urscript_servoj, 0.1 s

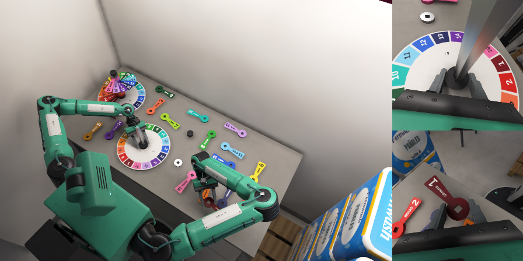R joints 101 35 -119 117 -70 106 -150, 386 -252 86, -46 -55 -69, -75 66 -1, 49. L joints 82 64 -104 107 -50 63 -92, 462 238 29, -30 -66 -69, -91 42 0, 49. Torso joints 623. Base. Camera 14 -452 1371, 43 31 -84, 58 -82 -1
servoj([1.7599, 0.6167, -2.0838, 2.0493, -1.2300, 1.8478, -2.6186]) # right
rq_move(142) # right
servoj([1.4226, 1.1245, -1.8077, 1.8599, -0.8788, 1.0964, -1.5979]) # left
rq_move(142) # left
set_torso([0.623])
set_base([0.000, 0.000, 0.0000])

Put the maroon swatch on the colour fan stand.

servoj([1.7718, 0.5325, -2.0193, 1.9532, -1.0503, 1.8244, -2.4797]) # right
rq_move(157) # right
servoj([1.4213, 1.1262, -1.8091, 1.8624, -0.8796, 1.0950, -1.5977]) # left
rq_move(108) # left
set_base([0.000, 0.000, -0.0005])
